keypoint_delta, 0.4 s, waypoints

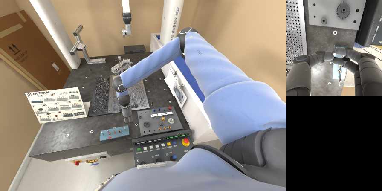R -121 739 401, 0 100 1, 21 1 -98, 0, tips 0 -12 158, 15 11 160, -15 7 159. Base. Camera 874, 0 75 66, 100 0 0

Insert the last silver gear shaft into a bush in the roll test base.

R430497450498501501500501492t500503498i500496498m500500500 B500500500
